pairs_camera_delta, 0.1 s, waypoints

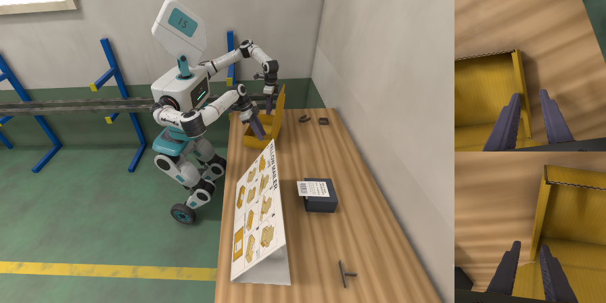R 176 -80 1181, 50 76 42, 37 -62 69, 31. L 244 -238 1365, 7 75 65, 36 -63 69, 30. Base. Camera 820, -7 -75 -65

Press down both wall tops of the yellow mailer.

R: position x=-16 y=-2 z=-1 rotation rx=+6.8 ry=-11.1 rz=+11.9 | L: position x=+1 y=+1 z=+0 rotation rx=+0.0 ry=+0.1 rz=+0.3 | base forward=+0 left=+0 turn_left=+0.0
